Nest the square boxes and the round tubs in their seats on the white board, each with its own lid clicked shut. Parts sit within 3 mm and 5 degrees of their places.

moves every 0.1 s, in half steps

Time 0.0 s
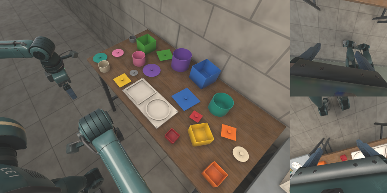C556 R473636291500600501445499584110e513595228 L416638360499600500555500416110e342585355

hold
hold
L504502502500500498500
L510506506500498492500
L518508510500496488500
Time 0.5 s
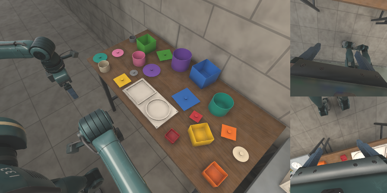C556 R473636291500600501445499584110e513595228 L418639361503600500555498417110e341586356

L524512513500494484500e492514502
L530514517501494480500e494520504
L537516519503494474500e490530506
L545516521503492470500e490536508
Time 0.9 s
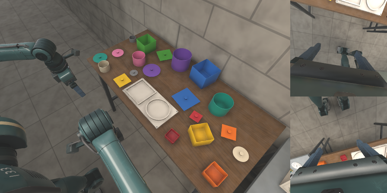C556 R473636291500600501445499584110e513595228 L425642364519598501558490419110e340590357

L555516522501492464500e492542508
L563514522501494460500
L571510522501494458500
L580504518501494456500e502552514
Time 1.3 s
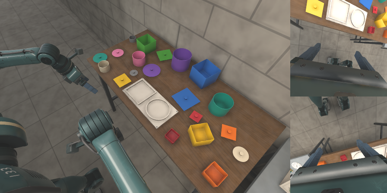C556 R473636291500600501445499584110e513595228 L439644369546589503557473422110e339600359

L588500512501496452500e508560516
L594492505501500448500e514560516
L602482495502504444500e522558517
Re500500498 L607472483502506442500e530558517
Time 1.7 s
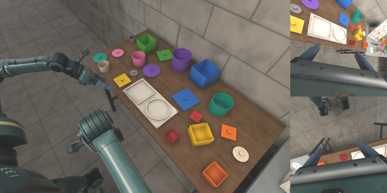C556 R473636291500600501445499584110e513595228 L459642369576565502542454422110e342613363

L607458469504510440500e537554519
L603438457514518438500e543546519
L591416455536526435500e542534517
L569390460570530432500e534520513
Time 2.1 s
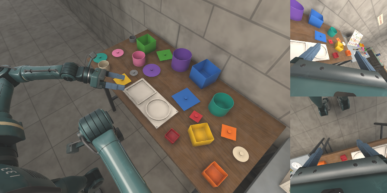C556 R473636291500600501445499584110e512595228 L480627360597524496507457410110e351623366

L539374469604526433500e524510507
L511372472626516437500e510496504
L491378466638510440500
L477388451642506440500
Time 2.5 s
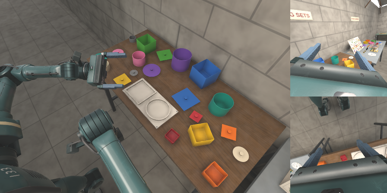C556 R473636291500600501445499584110e513595228 L482601353598485486495548413110e354623368

L468402437646504438500
L462426423644502438500e502492500
L458446413644504434500e500486502
L457474403640510434500e504488504
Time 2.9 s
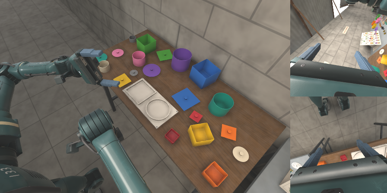C556 R473636291500600501445499584110e513595228 L473587336584470456532595497110e354621368

L453502395636516432500e512492504
L451530393630524432500e516494506
L447554400626534433500e520494509
L446578416622540437500e526494509
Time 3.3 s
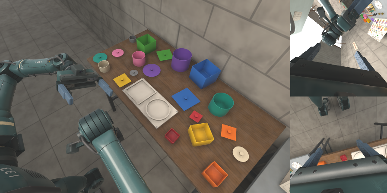C556 R473636291500600501445499584110e513595228 L462594315561493421575537554110e357619369

L450594439616546441500e532492509
L451606463610552447500e530488511
L456608489603554453500e528484509
L460604515597554461500e530486507
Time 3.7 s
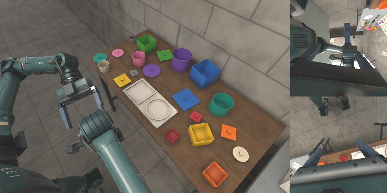C556 R473636291500600501445499584110e513595228 L452616308535541416592468522110e363617371

L465594535591554469500e528484507
L469584551585554476500e526486507
L472570563579552482500e524482503
L476556571570548488500e520482503
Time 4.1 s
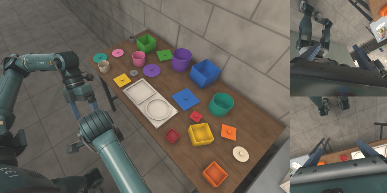C556 R473636291500600501445499584110e513595228 L446633320517581443582456463110e368613372

L478540575564544494500e518484502
L480528573558538500500e516484502
L482518570552534503500e518480500
L484508562544528505500
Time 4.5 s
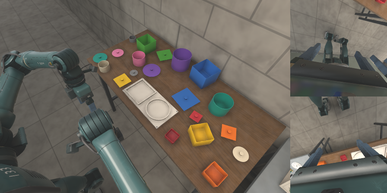C556 R473636291500600501445499584110e513595228 L442638335507597477566478428110e371610372

L487502554536524505500
L491498546530520507500
L491496536524514507500
L493496526518510504500
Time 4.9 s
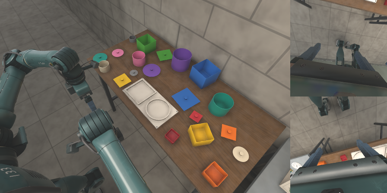C556 R473636291500600501445499584110e513595228 L440638344501600496556497418110e373608372

L496498516512506502500
L498498508
hold
hold
hold
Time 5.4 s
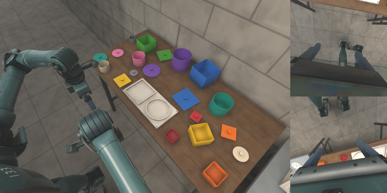C556 R473636291500600501445499584110e513595228 L440638346500600500555500416110e374608372

B502501500
B508503501
B517506502
B526510504
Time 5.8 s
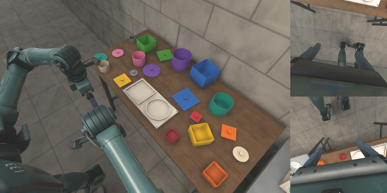C556 R476636295500600501445499583110e515595231 L442637350500600500555500417110e375608375

B535513505
B542516506
B549519506
B554521507
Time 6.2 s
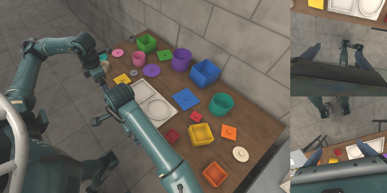C556 R487636313500600501443499582110e526595248 L452637367500600500557500418110e384608389

B559523508
B562524509
B565525509
B567526509
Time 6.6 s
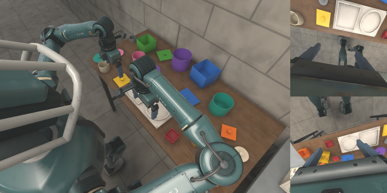C556 R501636338500600501441499581110e542595274 L465638392500600500559500419110e396608412

B566526509
B564525509
B561524508
B558522507
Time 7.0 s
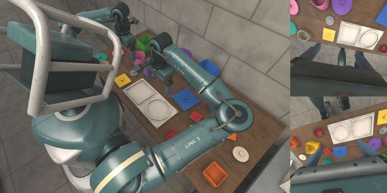C556 R516636365500600501439499579110e558595301 L478638417500600500561500421110e409608436

B552520507
B546517506
B539515505
B531512504
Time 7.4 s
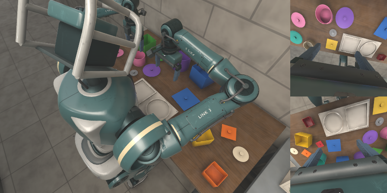C556 R525636383500600501438499578110e569595322 L487638435500600500562500422110e418608453

B523509504
B514505502
hold
hold
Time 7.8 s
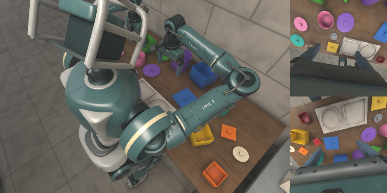C556 R528636388500600501437499578110e573595329 L489638440500600500563500422110e421608459

hold
hold
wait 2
L500500500
hold
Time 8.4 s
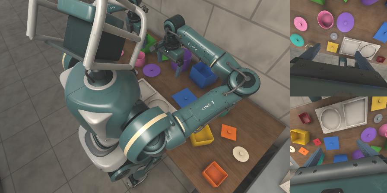C556 R528636388500600501437499578110e573595329 L489638439500600500563500422110e421608459

hold
hold
R514504496500502500500 L512504502500498500500
R532512491500504500460 L530510507500494500462
R560522484500506500460 L556520516500488500500
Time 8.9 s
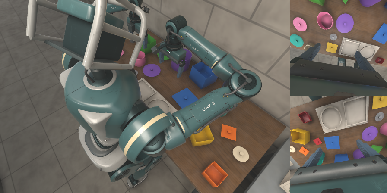C556 R531637387500600501438499579107e574596326 L492639440500600500564500423109e423608460

R585528476500508500460 L577528520500484500500
R599534473500510500467 L593532525500480500500
R603536471498510500500 L599534525500480500500
R605536473498510500500 L599536527502480500500
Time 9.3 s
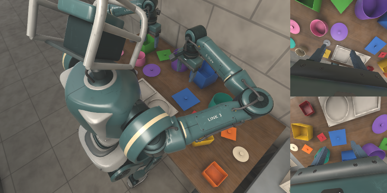C556 R550643382500600501444499583071e580602313 L510645445500600500574500432073e439610460

R607536473500512500500 L601536527502478500500
R605536471500512500500 L601536527502478498500
R605536471500510500500 L601534527500480498500e589502478
R605536473500510498500 L599536527500480498500
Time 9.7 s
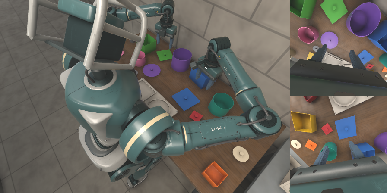C556 R573651375499600500451499587065e583608301 L531653450499600500583500445072e458611457

R605536473500512498500 L601534529502478498500
R601534473500512500500 L601538527502478500500
R593532475500510500500 L597538527502480498500
R571524482500506498500 L581538522502484498500
